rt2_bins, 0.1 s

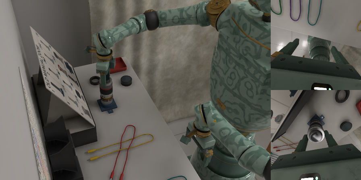R 537 -338 965, 1 0 -100, -57 -82 0, 56. L 342 136 918, 0 0 -100, 0 -100 0, 110. Base. Camera 849 671 1874, -31 -67 -68, -92 40 2

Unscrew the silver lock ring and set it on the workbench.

0 128 128 128 128 128 170 147 128 128 128 128 128 128 0 128 128 128
